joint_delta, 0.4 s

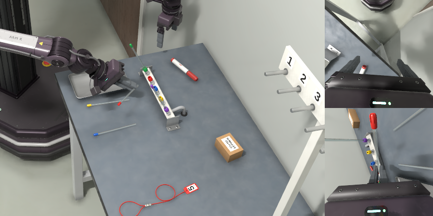R joints 49 66 -57 95 -32 0 -15, 640 -257 87, 67 47 -58, -52 -27 -81, 5. L joints 42 -15 -1 68 -27 -113 36, 610 68 63, 0 0 -100, 0 100 0, 110. Torso joints 663. Camera 1219 -1392 1409, -25 62 -74, 88 46 9

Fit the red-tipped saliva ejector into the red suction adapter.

R476517465563637450251495
